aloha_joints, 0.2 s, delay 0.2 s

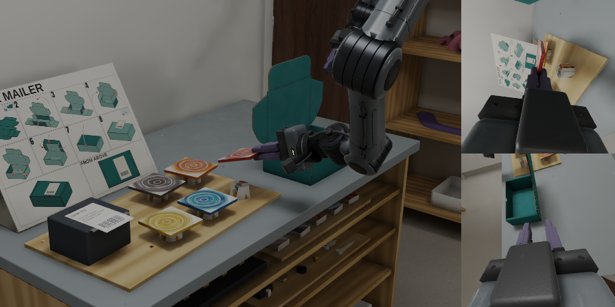R joints 51 41 -69 67 -58 26 18, 524 -166 1045, 0 79 -62, 100 0 -1, 31. L joints 7 48 -81 91 64 -19 -39, 421 307 963, 95 5 -31, -31 -1 -95, 7. Torso joints 739. Base. Camera -485 1524 1548, 59 -72 -36, -77 -63 1
[0.128, 0.845, -1.419, 1.586, 1.109, -0.334, -0.684, 0.08, 0.882, 0.721, -1.197, 1.177, -1.004, 0.459, 0.306, 0.33, 0.739, 0.000, 0.000, 0.000]

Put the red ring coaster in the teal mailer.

[0.229, 0.858, -1.377, 1.926, 0.829, -0.793, -0.807, 0.06, 0.883, 0.722, -1.197, 1.178, -1.005, 0.459, 0.306, 0.33, 0.739, 0.000, 0.000, 0.000]
